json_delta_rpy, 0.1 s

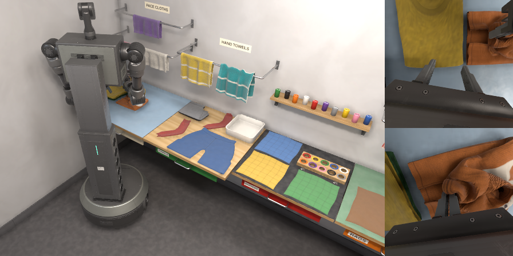R 438 -91 819, 3 5 -100, -48 -88 -5, 4. L 433 83 879, 27 -26 -93, -69 -72 0, 60. Base. Camera -1670 -695 2112, 80 3 -60, 6 -100 3

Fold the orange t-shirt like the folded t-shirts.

{"right": {"position": {"x": 1.6, "y": 2.2, "z": 0.7}, "grip": 0.14}}
